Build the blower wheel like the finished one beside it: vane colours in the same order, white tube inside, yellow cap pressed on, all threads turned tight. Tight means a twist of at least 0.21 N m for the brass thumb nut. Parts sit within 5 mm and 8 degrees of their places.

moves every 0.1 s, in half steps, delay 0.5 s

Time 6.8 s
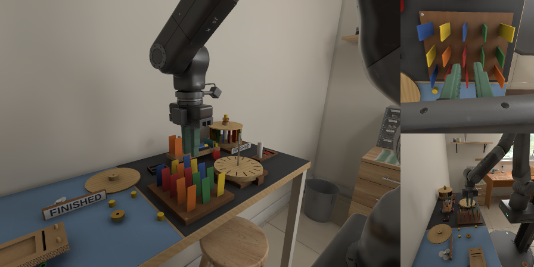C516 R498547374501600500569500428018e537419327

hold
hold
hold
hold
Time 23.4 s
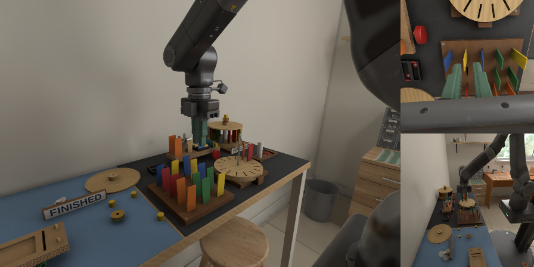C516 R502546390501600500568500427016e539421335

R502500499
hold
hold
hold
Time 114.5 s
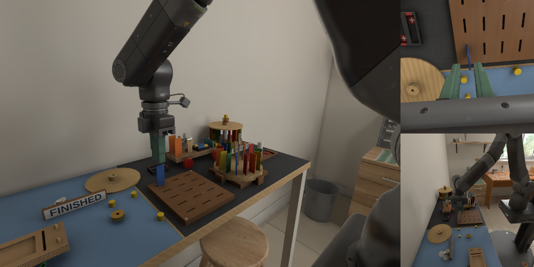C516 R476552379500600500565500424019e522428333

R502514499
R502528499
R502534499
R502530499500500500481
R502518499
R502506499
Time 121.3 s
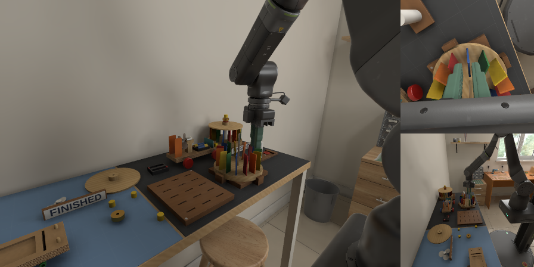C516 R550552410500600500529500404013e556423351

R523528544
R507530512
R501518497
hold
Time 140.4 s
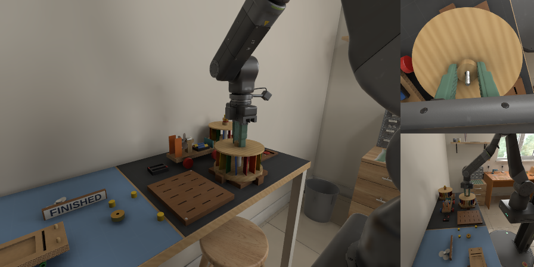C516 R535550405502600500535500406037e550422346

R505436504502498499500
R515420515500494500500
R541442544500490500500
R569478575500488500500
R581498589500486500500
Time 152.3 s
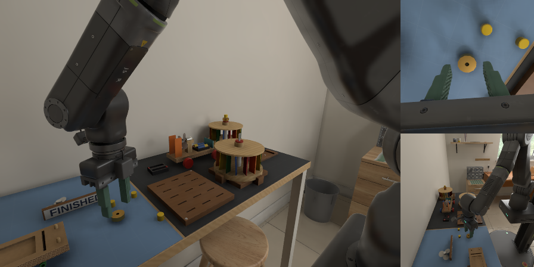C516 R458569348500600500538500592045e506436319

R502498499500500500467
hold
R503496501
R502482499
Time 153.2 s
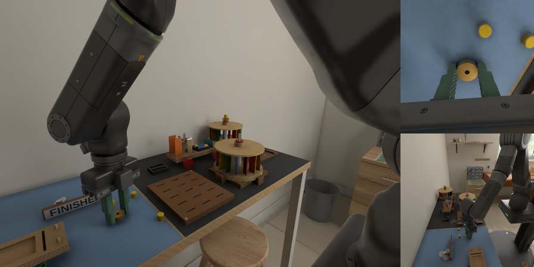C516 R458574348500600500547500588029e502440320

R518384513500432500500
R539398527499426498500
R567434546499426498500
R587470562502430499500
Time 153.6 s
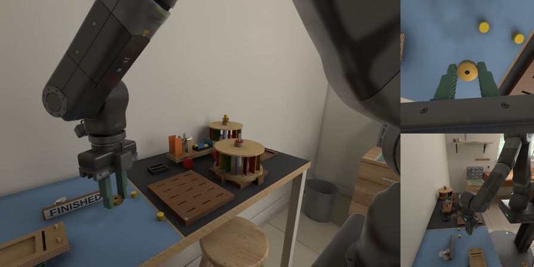C516 R458561348499600500537500593029e510432317

R598490570502434499500
R601496571500436500500
R601500571500438500500
R601500571502438499500
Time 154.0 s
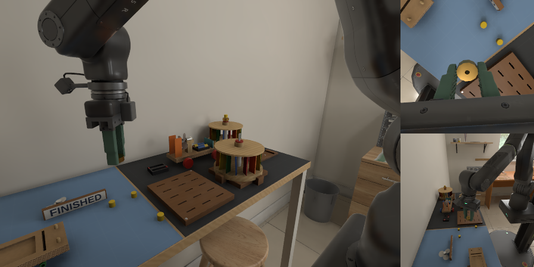C516 R462537351500600499488500599029e525422315

R599498572502436499500
R601498571502436499500
R601500571502438499500
R601500571502438499500
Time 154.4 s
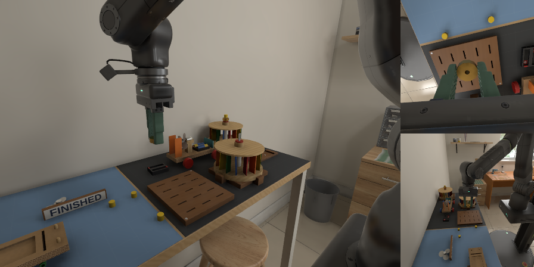C516 R481533366500600499442500581029e537417320

R599500572500436500500
R598500570500438500500
R591500565502444499500
R577502556502450499500
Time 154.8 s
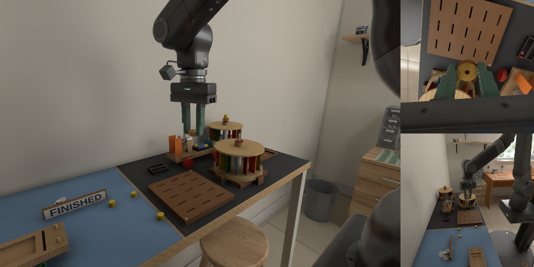C516 R503533381500600499411500546029e546415325

R551514536502466499500
R525522518502484499500
R507516505501494497500
hold
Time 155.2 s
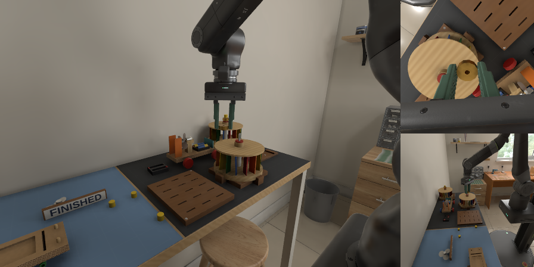C516 R524533397499600499400499502029e553415332

hold
R501498497
hold
hold
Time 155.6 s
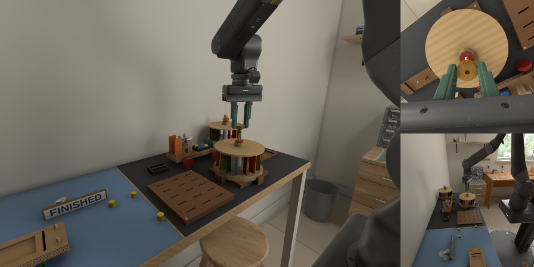C516 R536536405500600500403500476029e555417338

hold
R498500496
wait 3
R502506499
R501512497
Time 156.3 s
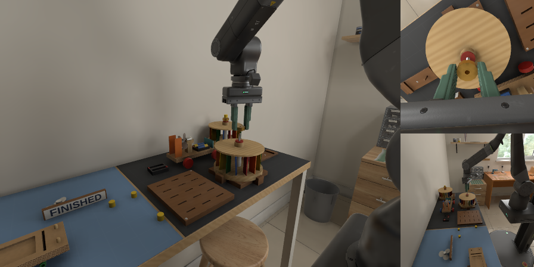C516 R536537406501600500403501475029e555417338

R501514497
R501510497
hold
hold
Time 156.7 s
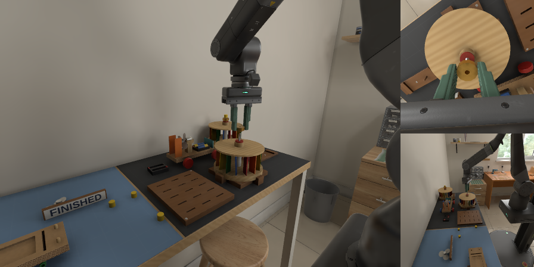C516 R535537405501600500403501475029e554417338

hold
R501510497
R501522497
R502522499
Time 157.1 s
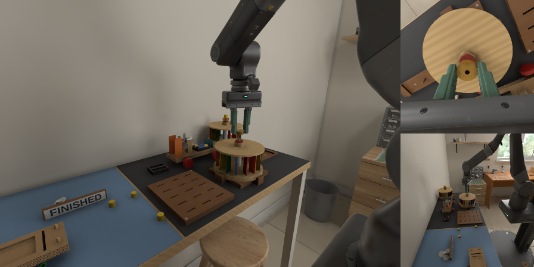C516 R535540405501600500403501475029e554418340

R500514500
hold
R501502497
hold
hold
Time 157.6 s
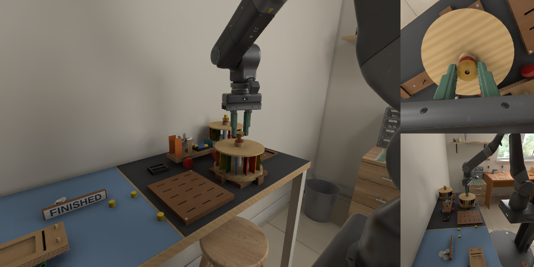C516 R536542405501600500403501475029e553419341

hold
hold
R501502497500534500500
R501502497500570500500
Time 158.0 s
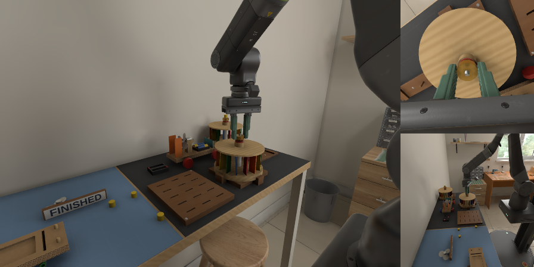C516 R536544405501600500403501475029e552420343

R501502497500596500500
R501502497500610500500
R501502497500616500500
R501502497500618500500
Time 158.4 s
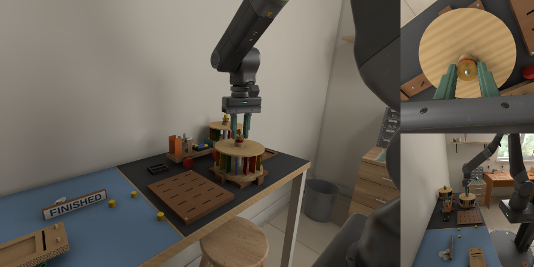C516 R536544405501600500403501475029e552419343

R499502498500618500500
R499502498500618500500
R501502497500618500500
R501502497502620499500
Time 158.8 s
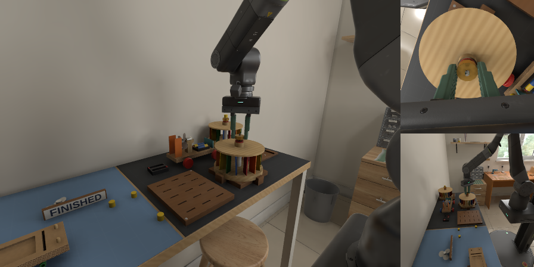C516 R536544405500600500408500539029e552420343

R501502497502620499500
R501502497500618500500
R501502497500618500500
R501502497500618500500
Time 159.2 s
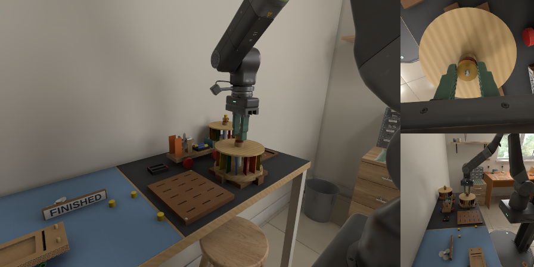C516 R536544405500600499470501595029e552420343

R501502497500618500500
R501502497500618500500
R501502497500618500500
R501502497500618500500
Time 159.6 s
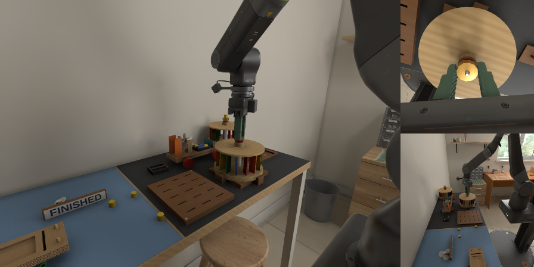C516 R536544405500600500554500584029e552420343

R501502497500618500500
R501502497500618500500
R501502497500620500500
R501502497500620500500
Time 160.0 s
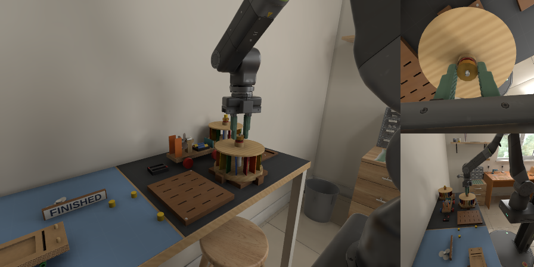C516 R536544405500600500599500513029e552420343

R501502497500618500500
R501502497500618500500
R501502497500618500500
R501502497500614500500
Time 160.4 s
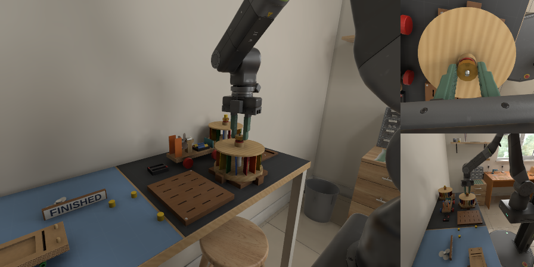C516 R536544405500600500574500433029e552420343

R501502497500594500500
R501502497500568500500
R501502497500538500500
hold
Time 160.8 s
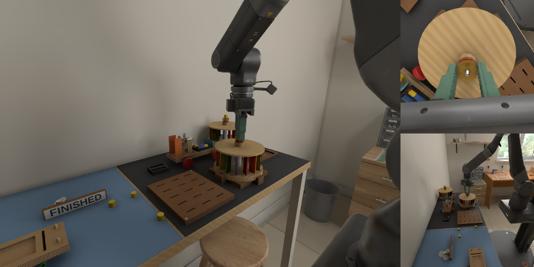C516 R536544405500600500496500400029e552420343

hold
hold
hold
R501502497500502500510
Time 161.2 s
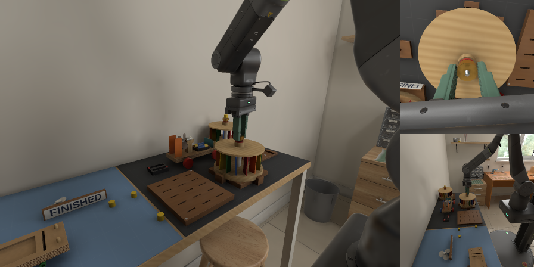C516 R536544405500600500434500425029e552420343

R501502497500502500509
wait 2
R500498500500482500500
R500496500500450500500
R502496499500422500500
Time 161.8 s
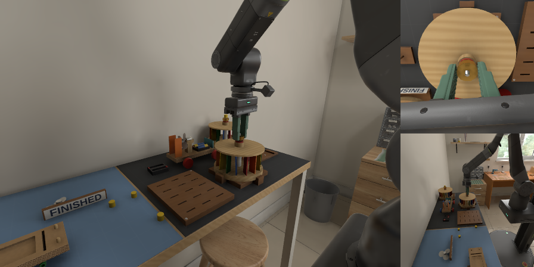C516 R536544405500600500429500430029e552419343

R501496497500402500500
R501498497500392500500
R499498498500390500500
R501498497500388500500
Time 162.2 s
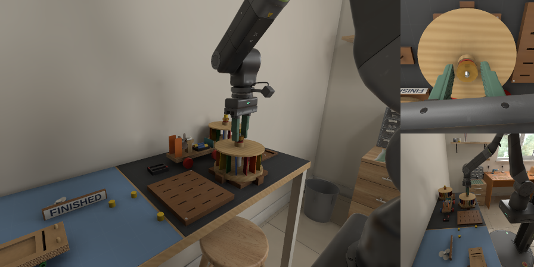C516 R536545405500600500432500426038e552420343

R501498497500388500500
R502500499500388500500
R500500500500388500500
R499498498500388500500
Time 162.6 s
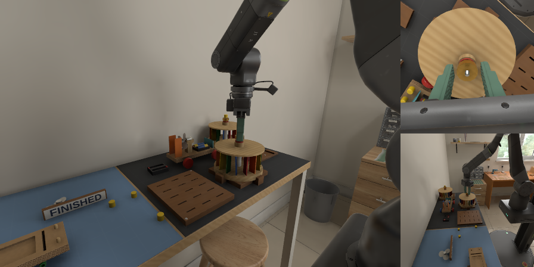C516 R536544405500600500494500400038e552420343

R501498497500390500500
R501498497500390500500
R502500499500388500500
R502500499500388500500
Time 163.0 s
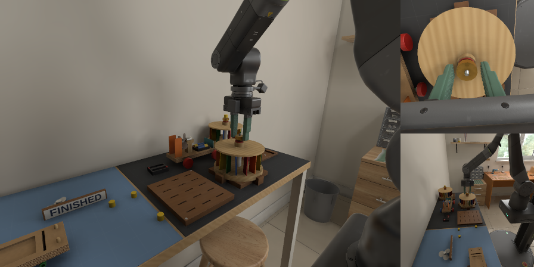C516 R536544405500600500570500429038e552420343

R501498497500388500500
R499498498500388500500
R499498498500388500500
R501500497500388500500
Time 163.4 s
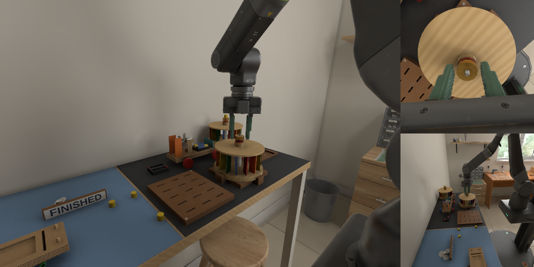C516 R536544405500600500600500503038e552420343

R501500497500388500500
R502498499500390500500
R502498499500390500500
R501498497500388500500
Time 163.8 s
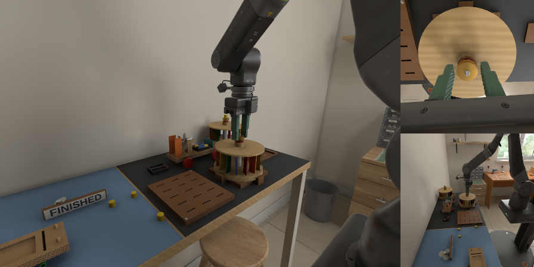C516 R536544405500600500565500576038e552420343

R501498497500388500500
R501498497500388500500
R502500499500388500500
R501500497500400500500
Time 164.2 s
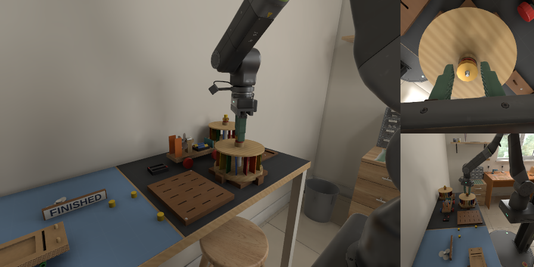C516 R536544405500600500487500599038e552420343

R499498498501424502500
R499498498501452502462
R502498499500478500500
hold
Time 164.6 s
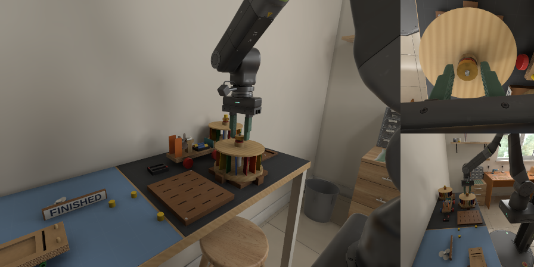C516 R536544405500600499418501557038e552420343

hold
hold
hold
R501500497500518500500
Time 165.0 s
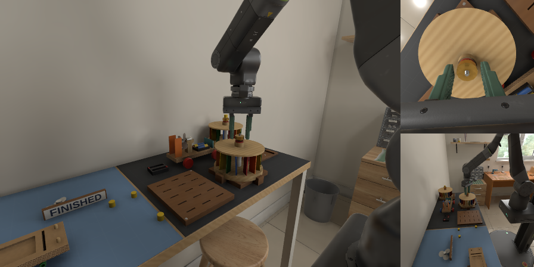C516 R535544405500600500400500503038e552420343

R501502497500550500500
R501502497500578500500
R501502497500598500500
R501502497500610500500
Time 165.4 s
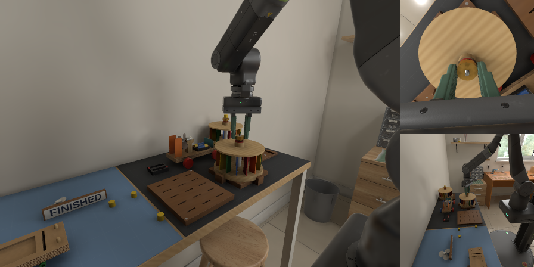C516 R536544405500600500400500500029e552420343

R501502497500612500500
R499502498500612500500
R499502498500614500500
R499502498500614500500
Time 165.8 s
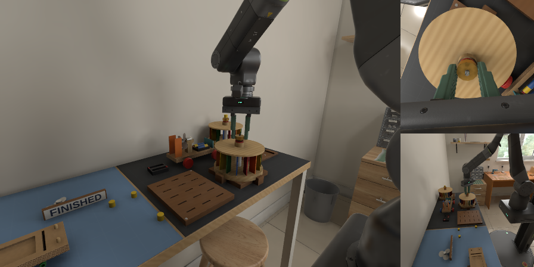C516 R536544405500600500405500532029e552420343

R499502498500612500500
R499502498500612500500
R499502498500614500500
R499502498500614500500
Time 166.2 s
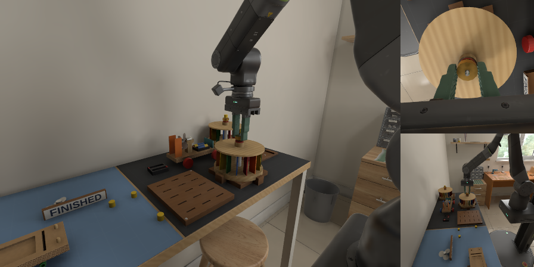C516 R536544405500600500458500591029e552420343

R499502498500614500500
R500502500500612500500
R500502500500612500500
R500502500500614500500
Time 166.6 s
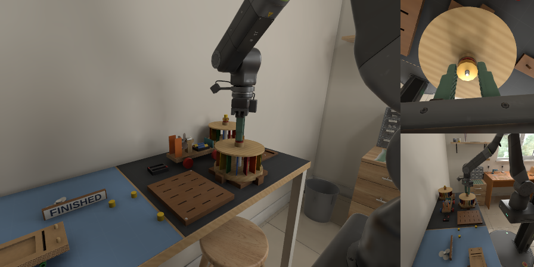C516 R536544405500600500539500592029e552420343

R500502500500614500500
R500502500500612500500
R500502500500612500500
R502502499500614500500
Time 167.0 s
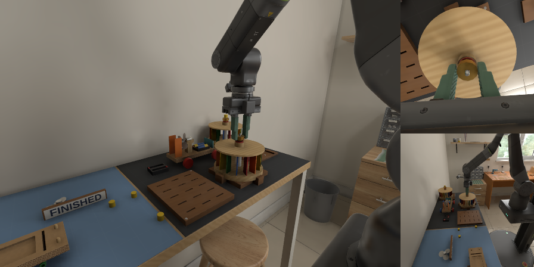C516 R536544405500600500595500532029e552420343

R502502499500614500500
R502502499500612500500
R502502499500612500500
R502502499500614500500
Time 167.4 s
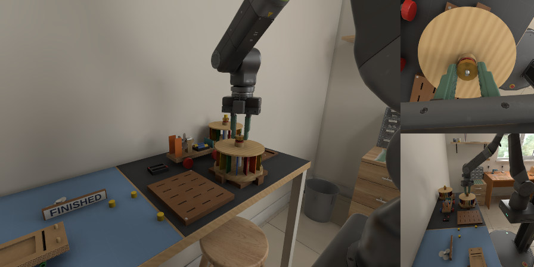C516 R536544405500600500587500451029e552420343

R501502497500614500500
R501502497500600500500
R501502497500578500500
R501502497500550500500
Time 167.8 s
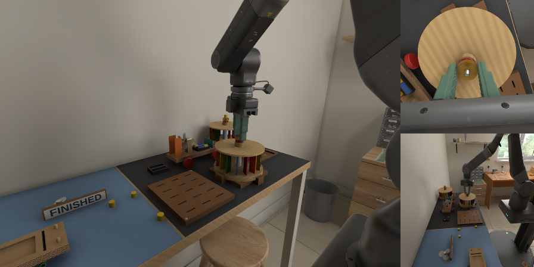C516 R536544405500600500523500403029e552420343

R501502497500524500500
hold
hold
hold
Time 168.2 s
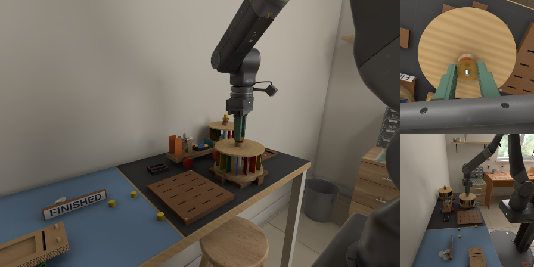C516 R536544405500600500446500416029e552420343

hold
hold
hold
R501502497500500500510
